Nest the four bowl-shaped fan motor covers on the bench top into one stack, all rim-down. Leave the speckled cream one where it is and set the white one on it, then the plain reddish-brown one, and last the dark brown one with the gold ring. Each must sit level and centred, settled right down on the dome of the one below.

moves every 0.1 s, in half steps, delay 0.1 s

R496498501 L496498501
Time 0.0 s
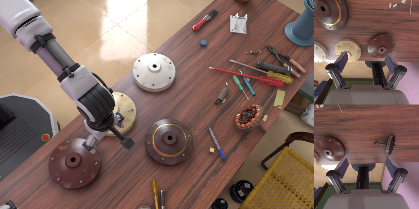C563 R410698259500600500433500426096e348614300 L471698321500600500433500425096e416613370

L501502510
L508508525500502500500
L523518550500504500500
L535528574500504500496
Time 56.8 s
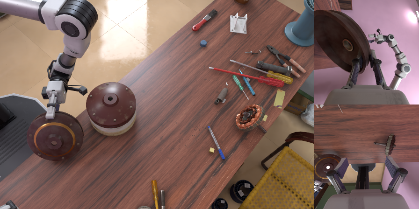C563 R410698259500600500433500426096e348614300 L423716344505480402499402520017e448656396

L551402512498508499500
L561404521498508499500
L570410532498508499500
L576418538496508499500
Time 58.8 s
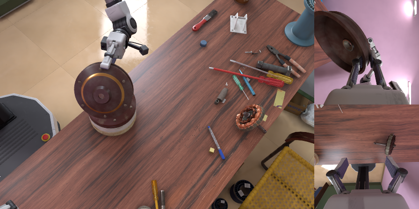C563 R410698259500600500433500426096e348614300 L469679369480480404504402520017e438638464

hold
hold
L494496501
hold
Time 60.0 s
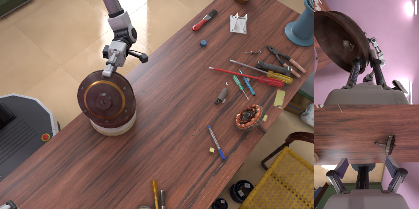C563 R410698259500600500433500426096e348614300 L469692370480479404505402521017e442641456

L496514501500500500510
L496502501500500500506
hold
hold
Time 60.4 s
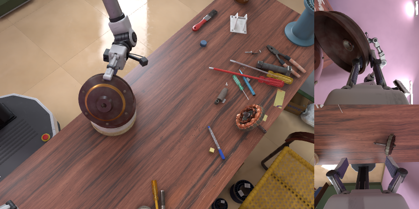C563 R410698259500600500433500426096e348614300 L469695370480479404505402520017e444643452

hold
hold
L497496503500500500504
L498498507504500499500
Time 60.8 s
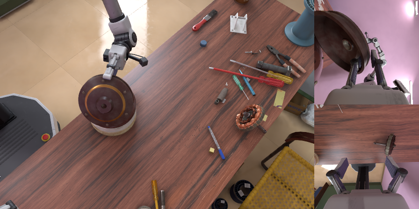C563 R410698259500600500433500426096e348614300 L469695370480479404505402521023e444643452

L498502515506500499512
L499514527512498497500
L499528537519498495508
L503542543525500494500
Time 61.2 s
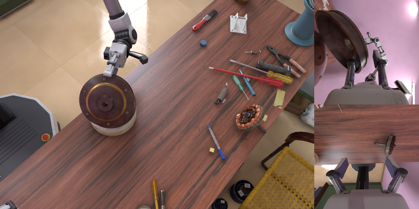C563 R410698259500600500433500426096e348614300 L469697373480484403503401516039e443643456

L505554542531500492509
L503562536535500493500
L504562530537500492506
L503558526537500492500
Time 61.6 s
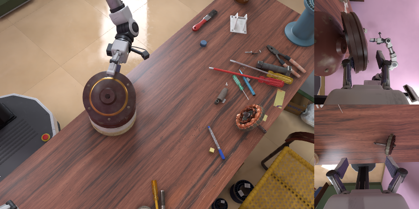C563 R410698259500600500433500426096e348614300 L471708380480505402499400495057e439647466

L503550528535500493500
L502540532527500493500
L503530534521500495500
L502524532
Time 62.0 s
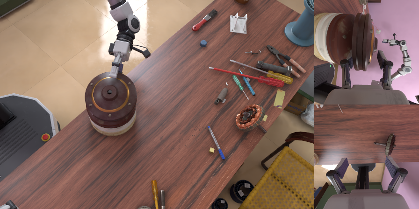C563 R410698259500600500433500426096e348614300 L472718386480525405495403476059e437650471

L501518529
L502512522
L500508516502500500500
hold
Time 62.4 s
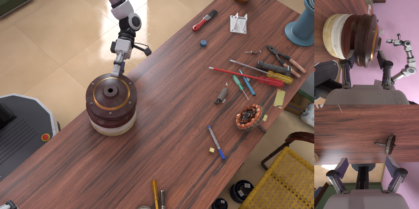C563 R410698259500600500433500426096e348614300 L473722391481528406494404472059e435652474

hold
hold
L495494503
L493496506
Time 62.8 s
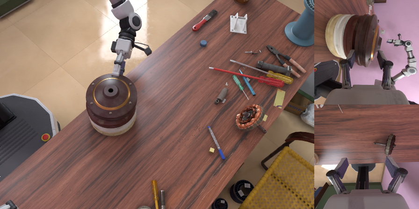C563 R410698259500600500433500426096e348614300 L473723391481529406494404472060e435653474

L492496508
L492496510
hold
hold
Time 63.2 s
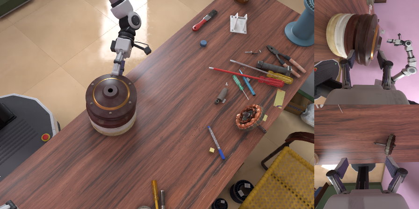C563 R410698259500600500433500426096e348614300 L473723393481529406494404472059e434654476

hold
L495494497
L494494493
L491494490
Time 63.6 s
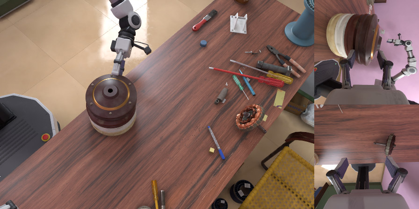C563 R410698259500600500433500426096e348614299 L473723392481529406494404472060e434654476

L491492488
L494494491
L495496497
L497504505
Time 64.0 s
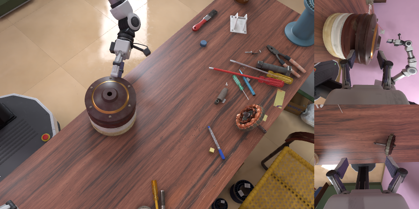C563 R410698259500600500433500426096e348614300 L472723390481529406494404472059e435653474

L497506511
L499506521
L502504531
L503500534
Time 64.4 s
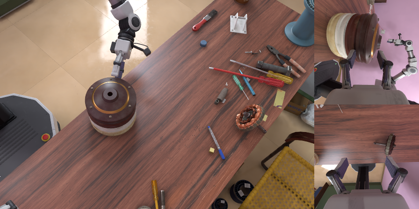C563 R410698259500600500433500426096e348614300 L473725392481529406494404472059e435653474

L501496529
L498492517
L496494507
hold
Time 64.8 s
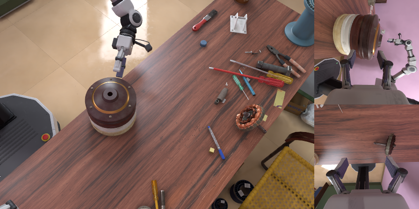C563 R410698259500600500433500426096e348614299 L474725397481529406494404472059e433657478

hold
hold
hold
hold
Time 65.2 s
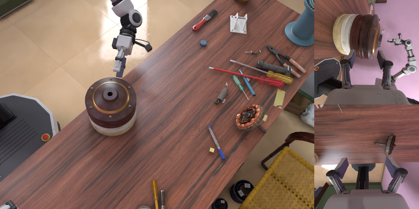C563 R410698259500600500433500426096e348614299 L474725397481529406494404472059e433657478

hold
L494494501
hold
hold
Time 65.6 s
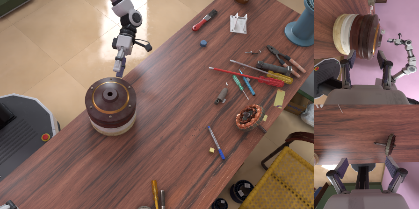C563 R410698259500600500433500426096e348614299 L474725397481529406494404472059e433657479

hold
L498490515500504500509
L500486531500510500528
L505480552500516500500
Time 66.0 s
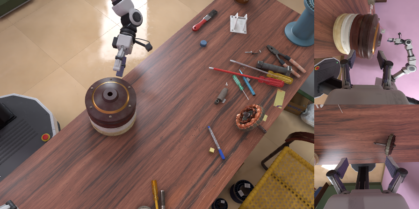C563 R410698259500600500433500426096e348614299 L474724399479529407494404472065e432657479

L506476564500520500522
L505476561500518500500
L501480545500514500500
L496486524
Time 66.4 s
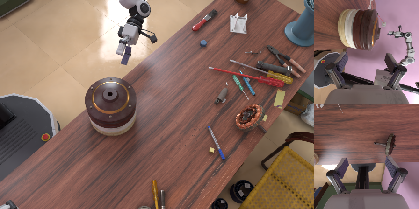C563 R410698259500600500433500426096e348614299 L476721409469529409491404473096e433657478

hold
L494494501500502500500
hold
hold
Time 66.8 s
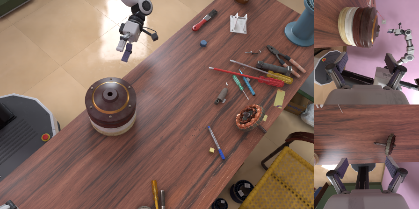C563 R410698259500600500433500426096e348614299 L476720411467529410490404473096e433656478

hold
hold
hold
hold
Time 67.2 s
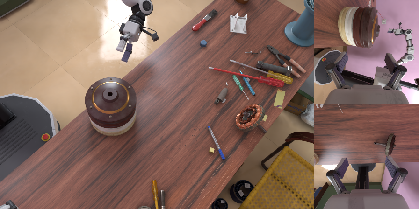C563 R410698259500600500433500426096e348614299 L476720411467529410490404473096e434656477

hold
hold
L494496501
hold
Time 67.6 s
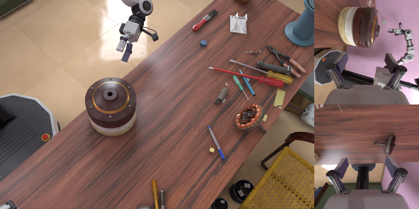C563 R410698259500600500433500426096e348614299 L476720411467529410490404473096e434656477

hold
hold
hold
hold
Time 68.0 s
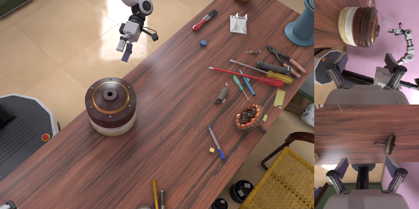C563 R410698259500600500433500426096e348614299 L476720411467529410490404473096e434656477

hold
hold
hold
hold
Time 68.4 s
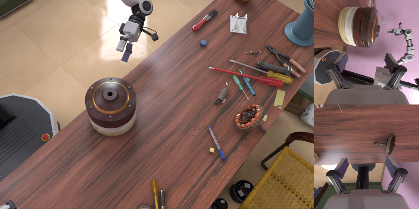C563 R410698259500600500433500426096e348614299 L476720411467529410490404473096e434656477

done
